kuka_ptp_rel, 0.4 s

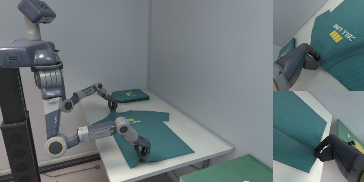R joints 79 19 -72 90 21 -59 -5, 492 -315 857, 0 0 -100, 100 -2 0, 1, tips 16 35 125, 22 50 125, 7 52 126, -12 47 122, -27 48 110. L joints -26 16 56 88 7 -66 -35, 504 298 856, 0 0 -100, -100 3 0, 1, tips 16 -35 125, 22 -52 126, 5 -52 126, -13 -47 122, -27 -49 110. Torso joints 680. Base. Camera 121 -1114 1524, 37 87 -32, 92 -38 1

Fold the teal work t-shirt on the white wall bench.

R: PTP_REL {A1 -7.03, A2 6.91, A3 4.24, A4 2.14, A5 3.12, A6 -6.01, A7 5.62}
R: GRIP(0.0)
L: PTP_REL {A1 2.80, A2 5.48, A3 -1.94, A4 2.83, A5 -3.91, A6 -6.76, A7 -0.07}
L: GRIP(0.0)
